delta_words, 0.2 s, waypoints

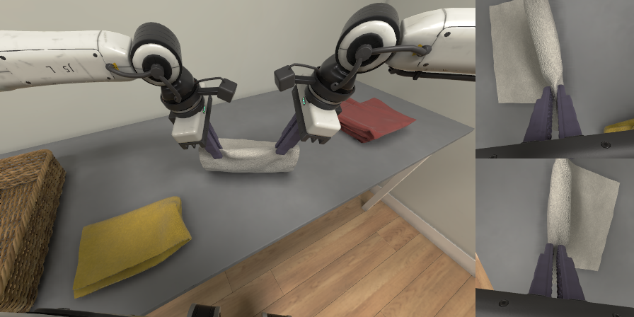R 112 295 325, -19 95 26, 3 -26 97, 7. L -55 314 331, 22 94 25, -3 26 -97, 9. Base. Head 6 46. Camera 1234, 0 72 70, 100 0 0

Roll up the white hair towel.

R down 22 near 21 tipnear 4 close 1 L left 1 down 24 near 20 tipnear 5 close 3 B500500500
